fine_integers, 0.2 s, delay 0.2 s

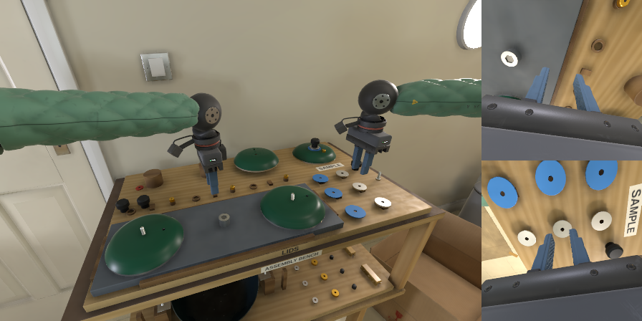R 640 -309 104, 0 1 -100, 100 0 0, 26. L 704 132 104, 0 0 -100, 100 5 0, 41. Base. Camera 182 187 455, 85 -23 -47, -28 -96 -4
64024,-30938,10402,-22211,-22155,-46,2560,70405,13211,10384,21600,22806,-46,4056,0,0,0

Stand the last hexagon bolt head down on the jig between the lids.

65895,-40209,8995,-22234,-22175,-2,2561,76623,20867,11188,21244,23081,-18,4056,-1,3,1
